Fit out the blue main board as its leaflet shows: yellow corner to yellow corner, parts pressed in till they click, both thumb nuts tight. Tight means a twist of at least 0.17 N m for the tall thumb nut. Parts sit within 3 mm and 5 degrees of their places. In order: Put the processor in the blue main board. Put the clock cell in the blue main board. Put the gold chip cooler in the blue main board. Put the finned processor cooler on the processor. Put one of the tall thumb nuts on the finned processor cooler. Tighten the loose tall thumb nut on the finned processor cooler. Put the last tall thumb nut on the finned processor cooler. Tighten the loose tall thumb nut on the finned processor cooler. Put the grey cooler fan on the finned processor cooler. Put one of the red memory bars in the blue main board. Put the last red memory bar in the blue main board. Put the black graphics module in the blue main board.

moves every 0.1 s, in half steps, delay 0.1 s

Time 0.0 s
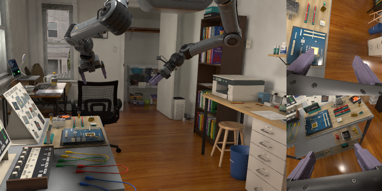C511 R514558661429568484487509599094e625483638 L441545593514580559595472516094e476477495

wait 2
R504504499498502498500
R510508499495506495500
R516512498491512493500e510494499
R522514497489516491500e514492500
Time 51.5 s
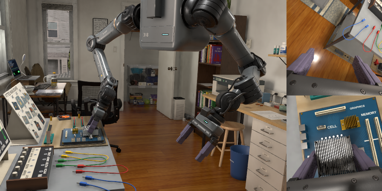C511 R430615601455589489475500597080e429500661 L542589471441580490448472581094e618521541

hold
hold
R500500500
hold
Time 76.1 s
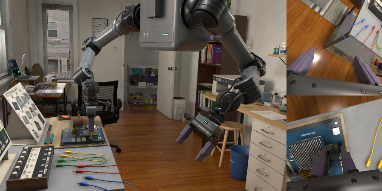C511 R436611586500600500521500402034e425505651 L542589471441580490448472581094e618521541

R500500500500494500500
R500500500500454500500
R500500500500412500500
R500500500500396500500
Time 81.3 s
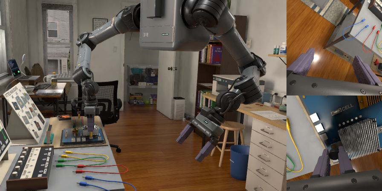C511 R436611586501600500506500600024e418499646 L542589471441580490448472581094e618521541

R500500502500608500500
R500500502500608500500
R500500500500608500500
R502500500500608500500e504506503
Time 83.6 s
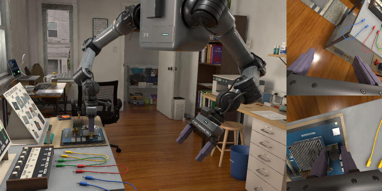C511 R436611586499600500520501402034e425506651 L542589471441580490448472581094e618521541

R500500500500454500500
R498500500500414500500
R498500500500396500500e489486493
R500500500500392500500
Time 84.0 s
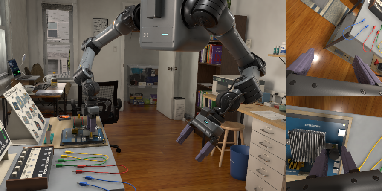C511 R436611586499600500561500421034e424505651 L542589471441580490448472581094e618521541

R500498500500392500500
R500500502500392500500
R500500500500392500500
R500500500500392500500
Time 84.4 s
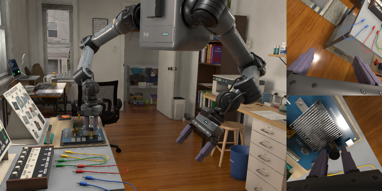C511 R436611586499600500600501491034e422502650 L542589471441580490448472581094e618521541

R500500500500392500500e489490491
R500500500500392500500
R498498498500392500500
R500500500500392500500
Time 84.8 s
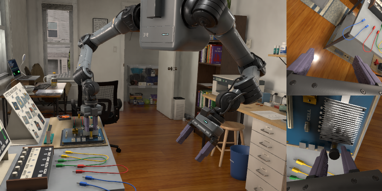C511 R436611586500600499573500568034e420501648 L542589471441580490448472581094e618521541

R500500500500392500500
R500500500500392500500e489490489
R500500498500392500500
R498500498500392500500
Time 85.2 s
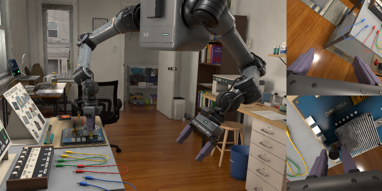C511 R436611586501600500499500600034e418499647 L542589471441580490448472581094e618521541

R500500500500392500500
R500500500500392500500
R500500500500392500500
R500500500500392500500e488488487
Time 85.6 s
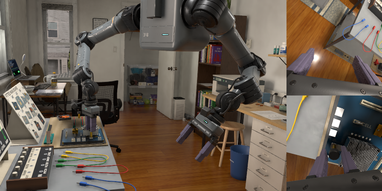C511 R436611586501600500425500567034e417498645 L542589471441580490448472581094e618521541

R500500500500392500500
R500500498500392500500
R502500500500392500500
R502500500500392500500
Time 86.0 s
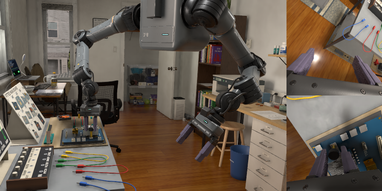C511 R436611585500600501401500490034e415496642 L542589471441580490448472581094e618521541

R500500500500392500500e490488487
R500500500500400498500
R500500500500438500500
R502500500500478500500
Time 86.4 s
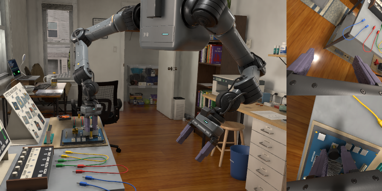C511 R436611585500600501435500424034e413493639 L542589471441580490448472581094e618521541

R502500500
hold
R500500500500502500467
R500500502
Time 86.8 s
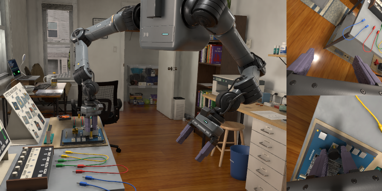C511 R436611585500600501438500421034e413493639 L542589471441580490448472581094e618521541

hold
R500500500
R500500500500508500500
R500500500500546500500
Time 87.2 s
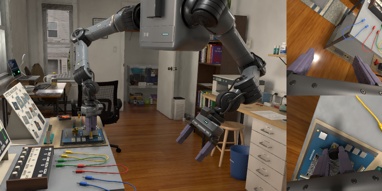C511 R436611586500600501437500422024e413493639 L542589471441580490448472581094e618521541

R500500500500586500500
R498500500500604500500
R498500500500608500500
R498500500500608500500e505506507
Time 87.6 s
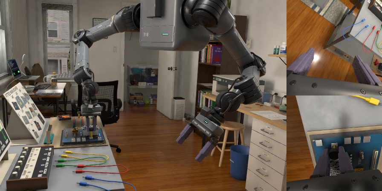C511 R436611586500600500403500476024e414495641 L542589471441580490448472581094e618521541

R498500500500608500500
R498500500500608500500
R498500500500608500500
R498500500500608500500
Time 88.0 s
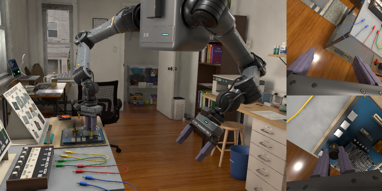C511 R436611586501600500417500555024e416497644 L542589471441580490448472581094e618521541

R498500500500608500500
R498500502500608500500e507504507
R500500502500610500500
R500500502500610500500
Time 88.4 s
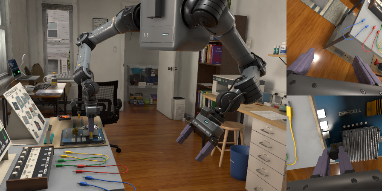C511 R436611586500600500485500599024e418498646 L542589470441580490448472581094e618521541

R500500502500608500500
R500500502500606500500
R500500502500608500500e505504505
R500500502500608500500
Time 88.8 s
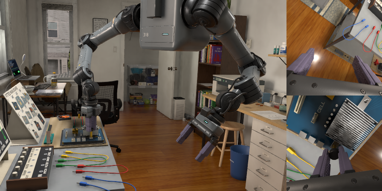C511 R436611586500600499571500571024e420500648 L542589470441580490448472581094e618521541

R500500502500608500500
R500500500500608500500
R500500500500608500500
R500500500500608500500
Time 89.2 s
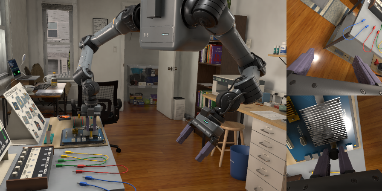C511 R436611586500600500600500506024e422502649 L542589471441580490448472581094e618521541

R500500500500608500500e504506503
R500500500500608500500
R500500500500608500500
R500500500500608500500
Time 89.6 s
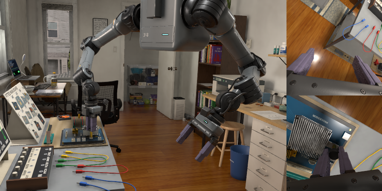C511 R436611586500600500571500430024e423504650 L542589471441580490448472581094e618521541

R500500500500600500500
R500500500500562500500
R500500500500522500500
hold
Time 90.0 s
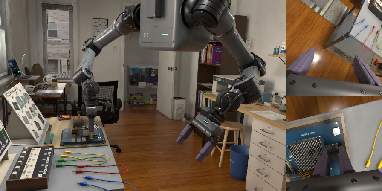C511 R436611586500600500521500402024e425506651 L542589471441580490448472581094e618521541

hold
R500500500500500500510
hold
hold
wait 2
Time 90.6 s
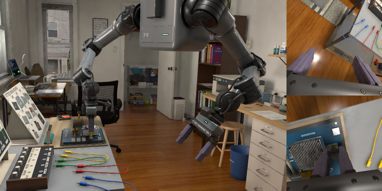C511 R436611586500600500520500402032e425506651 L542589471441580490448472581094e618521541

hold
R500500500500492500500
R500500500500454500500e491492495
R500500500500412500500
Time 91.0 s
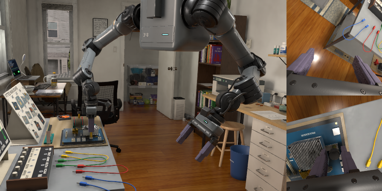C511 R436611586500600500527500404034e424505651 L542589471441580490448472581094e618521541

R498500500500394500500
R500500502500392500500
R500500502500392500500
R500500500500392500500e489488493
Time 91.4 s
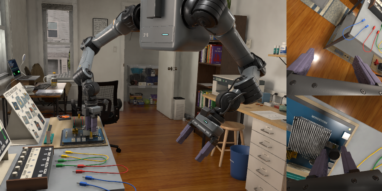C511 R436611586499600500583500444034e423504650 L542589471441580490448472581094e618521541

R500500498500392500500
R500498500500392500500
R500500502500392500500
R498500500500392500500
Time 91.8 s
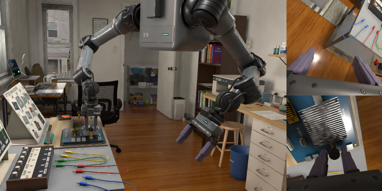C511 R436611586500600500597500523034e421502649 L542589471441580490448472581094e618521541

R500500498500392500500
R500500498500392500500e489488489
R500500500500392500500
R498500500500392500500
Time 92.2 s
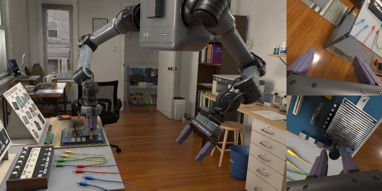C511 R436611586500600500549500587034e419500647 L542589471441580490448472581094e618521541

R500500500500392500500
R500500498500392500500
R500500498500392500500
R500500500500392500500e489490489
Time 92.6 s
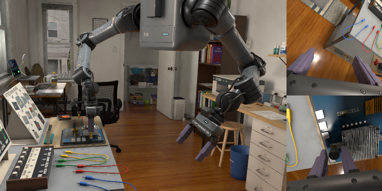C511 R436611586501600500468500595034e418498646 L542589471441580490448472581094e618521541

R500500500500392500500
R500500500500392500500
R502500500500392500500
R502500500500392500500
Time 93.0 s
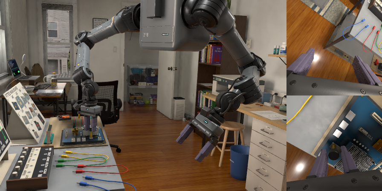C511 R436611586500600500409500540034e416497643 L542589471441580490448472581094e618521541

R500498498500392498500e488488485
R500500500500392498500
R500500500500392500500
R502500502500400500500
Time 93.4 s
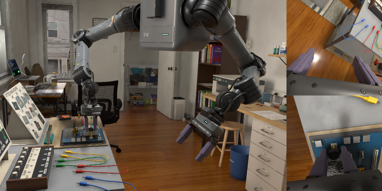C511 R436611585501600501409501459034e414495641 L542589471441580490448472581094e618521541

R502500500500438500500
R500500500
R500500500500498500500
hold
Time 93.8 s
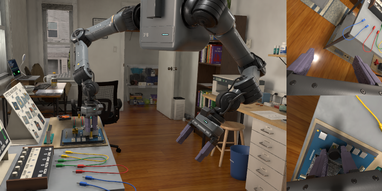C511 R436611586500600501438501421034e413494639 L542589471441580490448472581094e618521541

R500500500500500500467
hold
hold
hold
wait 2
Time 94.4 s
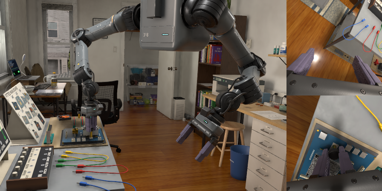C511 R436611586500600501438501421024e413494639 L542589471441580490448472581094e618521541

R500500500500508500500
R500500500500546500500
R498500498500586500500e505504505
R498500500500604500500
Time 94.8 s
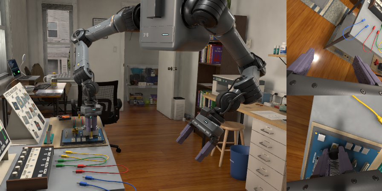C511 R436611586500600501421501439023e413494640 L542589471441580490448472581094e618521541

R498500500500608500500
R498500500500608500500
R498500500500608500500
R498500500500608500500e505504509
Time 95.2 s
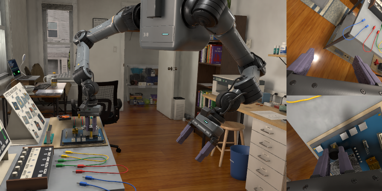C511 R436611586501600500401501517023e415496642 L542589471441580490448472581094e618521541

R498500500500610500500
R498500500500610500500
R498500502500608500500
R498500502500608500500
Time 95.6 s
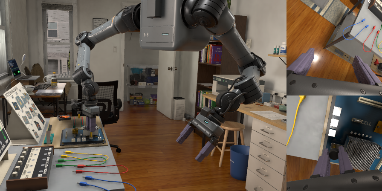C511 R436611586501600500447501585023e417497645 L542589471441580490448472581094e618521541

R500500502500608500500
R500500502500608500500e505504505
R500500502500608500500
R500500502500608500500
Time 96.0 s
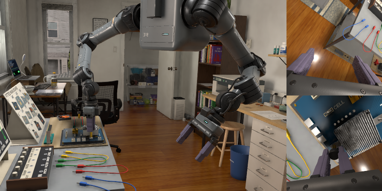C511 R436611586500600499526501596023e419499647 L542589471441580490448472581094e618521541

R500500502500608500500
R500500502500608500500
R500500502500608500500
R500500500500608500500
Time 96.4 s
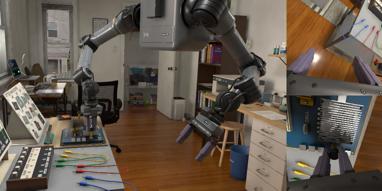C511 R436611586500600499589501546023e421501649 L542589470441580490448472581094e618521541

R502500500500608500500e504506501
R502500500500610500500
R502500500500610500500
R500500500500610500500
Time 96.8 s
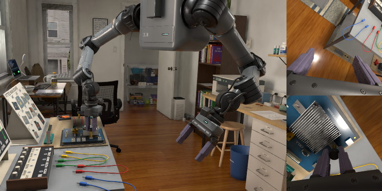C511 R436611586500600500594501466024e422503649 L542589471441580490448472581094e618521541

R500500500500612500500
R500500500500612500500e506506503
R500500498500602500500
R498500498500564500500
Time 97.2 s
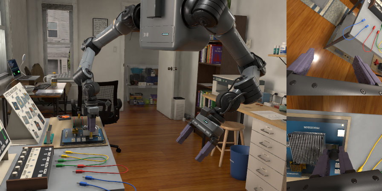C511 R436611586500600501531501405024e425505651 L542589471441580490448472581094e618521541

R500500500500524500500
hold
hold
R500500500500502500510
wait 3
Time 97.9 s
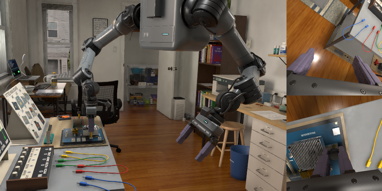C511 R436611586500600500521501402024e425506651 L542589471441580490448472581094e618521541

hold
hold
hold
hold
R500496500500486500509
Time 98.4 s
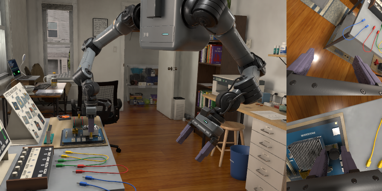C511 R436611586500600500520501402034e425506651 L542589471441580490448472581094e618521541

R500492500500472500500
R500490500500464500500
R500488500500462500500
R500488500500462500500
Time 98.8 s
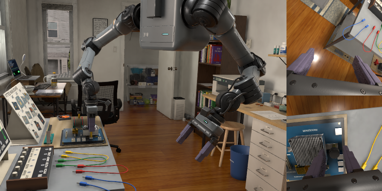C511 R436610586500600501538501407043e424505651 L542589471441580490448472581094e618521541

R499486504500460502500
R490476530505460505500
R480468559511460509500
R469476587518452512500
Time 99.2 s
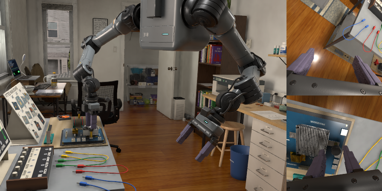C511 R435606588497600502564503423043e424501653 L542589470441580490448472581094e618521541

R461490602524444513500
R462500606526442513500
R462504608528440510500
R460504610529440506500
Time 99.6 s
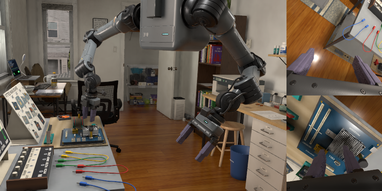C511 R427603609485598514588520456043e426492662 L542589471441580490448472581094e618521541

R460504606529442504500
R462504606528442500500
R464504606528444496500
R464504606527444494500
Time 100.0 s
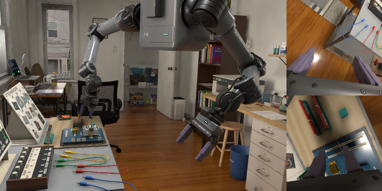C511 R419604633473593526596527504043e430482669 L542589471441580490448472581094e618521541

R463504604527444490500
R463502604526444486500
R463502604524446485500
R465504601522446483500
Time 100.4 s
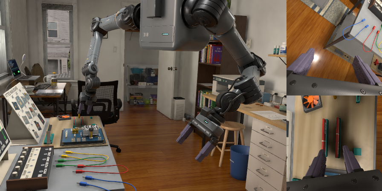C511 R410605657467589532586515548043e433474674 L542589471441580490448472581094e618521541

R467506601520446481500
R467506601520446481500
R467504597520448481500
R471504587518454483500
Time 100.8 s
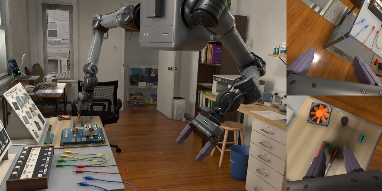C511 R402606680466588532560494580043e435469676 L542589471441580490448472581094e618521541

R475502570514462486500
R484502547511474490500
R492502529507486495500
R498502514504494497500
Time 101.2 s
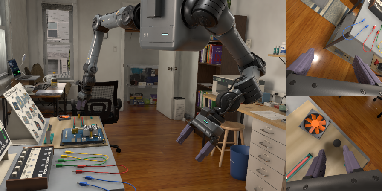C511 R397606695466588533533479592043e435470676 L542589471441580490448472581094e618521541

hold
hold
R496508503489500489500
R491514507479500479500
